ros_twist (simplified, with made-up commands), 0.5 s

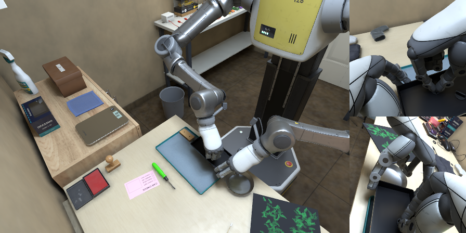R 535 70 66, -2 -5 -100, 45 89 -5, 0, tips 17 43 133, 18 57 135, 7 49 67, -11 46 60. L 521 128 59, -4 -46 -89, -100 0 4, 82, tips 11 -2 134, 26 -100 135, 7 -100 135, -11 -47 60. Base. Camera 919 392 777, -40 -59 -70, -77 63 -8

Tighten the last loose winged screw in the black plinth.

right_twist: {linear: {x: -0.002, y: 0.000, z: 0.000}, angular: {x: -0.03, y: -0.05, z: -0.86}}
right_gripper: {position: 0.000}
right_thumb: {thumb_x: 0.000, thumb_y: 0.000, thumb_z: 0.000}
right_index: {index_x: 0.000, index_y: 0.000, index_z: 0.000}
right_middle: {middle_x: 0.000, middle_y: 0.000, middle_z: 0.000}
right_ring: {ring_x: 0.000, ring_y: 0.000, ring_z: 0.000}
left_twist: {linear: {x: 0.000, y: 0.000, z: 0.000}, angular: {x: 0.00, y: 0.00, z: 0.00}}
left_gripper: {position: 0.067}
left_thumb: {thumb_x: 0.000, thumb_y: 0.000, thumb_z: 0.000}
left_index: {index_x: 0.000, index_y: 0.000, index_z: 0.000}
left_middle: {middle_x: 0.000, middle_y: 0.000, middle_z: 0.000}
left_ring: {ring_x: 0.000, ring_y: 0.000, ring_z: 0.000}
cmd_vel: {linear: {x: 0.000, y: 0.000}, angular: {z: 0.000}}
